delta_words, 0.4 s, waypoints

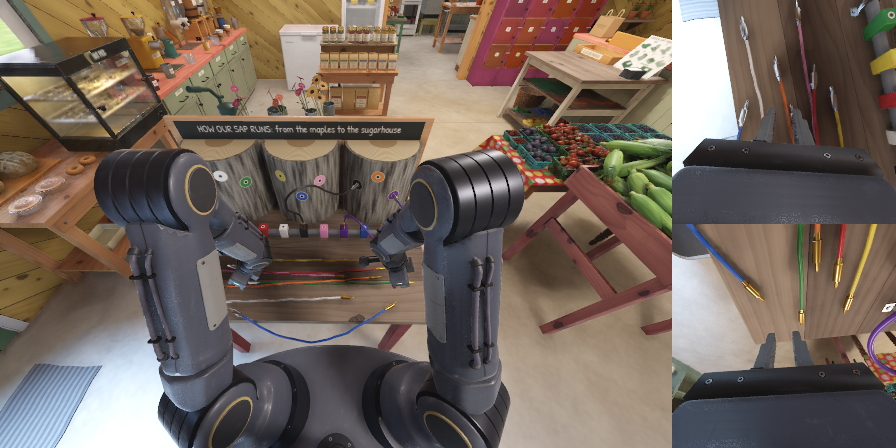R 214 665 322, 38 92 0, 3 -1 100, 23. L -308 666 335, -49 86 13, 26 1 96, 23. Base. Head 0 50. Camera 773, 0 77 64, 100 0 0

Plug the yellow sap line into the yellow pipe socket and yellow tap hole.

R right 13 down 2 away 1 tipnear 1 ccw 1 tipright 5 L left 8 down 47 away 76 ccw 8 tipright 1 B500500500
